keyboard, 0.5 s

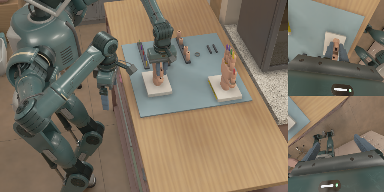R -117 996 1013, 0 100 0, -15 0 -99, 110. L 69 1187 1336, 0 100 0, -98 0 -20, 18. Base. Camera 2215, 0 70 71, 100 0 0

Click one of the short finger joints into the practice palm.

L> a2 f7 w5 x17
